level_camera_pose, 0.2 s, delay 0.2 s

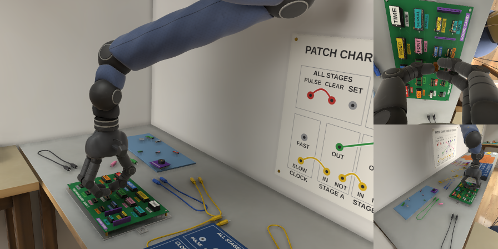R -188 459 846, 0 100 1, -79 1 -61, 3, tips 0 -13 158, 15 13 159, -15 12 160. Camera 507, 1 30 95, 100 -4 0
R453615462500600501421501439003t500500500i500500500m500500500

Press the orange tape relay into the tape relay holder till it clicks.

R451618451500600500420500440000t500505497i500497498m500496498
